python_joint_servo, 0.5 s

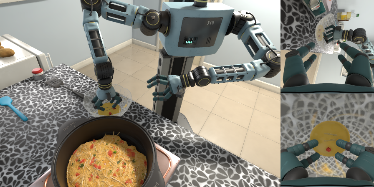R joints 40 113 -81 125 -97 49 89, 249 -465 31, 0 0 -100, -29 96 0, 36, tips 19 -26 111, 19 26 111, -19 26 110, -19 -26 110. L joints 71 9 -100 103 -100 16 -12, 285 -251 155, -16 -90 -40, -7 -40 92, 60, tips 19 39 131, 19 -37 131, -19 -37 131, -19 38 131. Torso joints 659. Camera 881 -424 635, -76 15 -63, 15 99 4
right.servo_j([0.704, 1.974, -1.406, 2.179, -1.687, 0.864, 1.553])
right.gripper.move(0.036)
right.move_thumb(0.019, -0.026, 0.111)
right.move_index(0.019, 0.026, 0.111)
right.move_middle(-0.019, 0.026, 0.110)
right.move_ring(-0.019, -0.026, 0.110)
left.servo_j([1.245, 0.152, -1.743, 1.791, -1.751, 0.280, -0.203])
left.gripper.move(0.060)
left.move_thumb(0.019, 0.039, 0.131)
left.move_index(0.019, -0.037, 0.131)
left.move_middle(-0.019, -0.037, 0.131)
left.move_ring(-0.019, 0.038, 0.131)
torso.move(0.659)

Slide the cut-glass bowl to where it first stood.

right.servo_j([0.696, 1.954, -1.415, 2.138, -1.687, 0.845, 1.537])
right.move_index(0.019, 0.026, 0.110)
right.move_middle(-0.019, 0.027, 0.110)
right.move_ring(-0.019, -0.027, 0.110)
left.servo_j([1.245, 0.151, -1.743, 1.790, -1.747, 0.280, -0.207])
left.move_index(0.019, -0.037, 0.130)
left.move_middle(-0.019, -0.037, 0.130)
